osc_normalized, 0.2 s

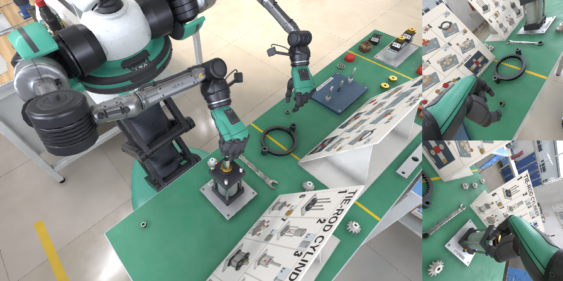R 462 30 152, 3 -39 -92, 99 10 -1, 4, tips 16 34 124, 16 61 126, 6 45 62, -10 43 56, -22 42 50. L 407 389 44, -6 -12 -99, -89 45 0, 21, tips 15 -21 124, 15 -72 125, 6 -43 73, -10 -40 66, -21 -39 59. Base. Camera 756 -223 733, -50 34 -80, 65 76 -8

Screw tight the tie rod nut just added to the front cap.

[-0.001, -0.005, -0.004, 0.003, 0.012, 0.662, 0.86, 0.000, -0.008, 0.000, -0.001, 0.006, -0.001, 0.000, 0.000, 0.000, 0.000, 0.000, 0.000, 0.000, 0.000, 0.000, 0.000, 0.000, 0.000, 0.000, 0.000, 0.000, 0.56, 0.000, 0.000, 0.000, 0.000, 0.000, 0.000, 0.000, 0.000, 0.000, 0.000, 0.000, 0.000, 0.000, 0.000, 0.000, 0.000, 0.000, 0.000]
